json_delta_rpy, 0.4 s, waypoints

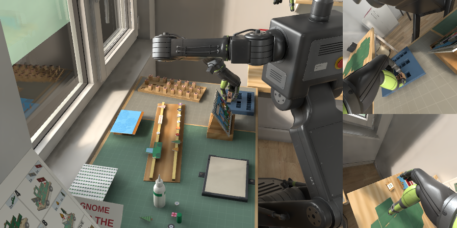R 448 -204 363, 0 0 -100, 100 0 0, 96, tips 15 -12 123, 21 106 124, 4 106 125, -13 107 122, -28 104 102. L 286 142 36, 1 0 -100, 57 82 1, 6, tips 15 -32 124, 16 -61 126, 7 -45 63, -10 -43 56, -22 -41 51. Base. Camera -885 923 853, 77 -33 -55, -39 -92 1

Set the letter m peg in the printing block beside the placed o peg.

{"right": {"position": {"x": 0.1, "y": 0.0, "z": -0.1}}, "left": {"position": {"x": 1.0, "y": 1.2, "z": 18.4}, "rotation": {"roll": 0.0, "pitch": 0.0, "yaw": 0.2}, "grip": 0.16, "thumb": {"thumb_x": -0.2, "thumb_y": 6.6, "thumb_z": 0.2}, "index": {"index_x": -1.1, "index_y": -6.6, "index_z": 0.1}, "middle": {"middle_x": 0.0, "middle_y": 1.0, "middle_z": 4.0}, "ring": {"ring_x": 0.0, "ring_y": 2.5, "ring_z": 3.0}, "little": {"little_x": 0.0, "little_y": 1.0, "little_z": 3.0}}, "base": {"forward": 0.0, "left": 0.1, "turn_left": 0.0}}
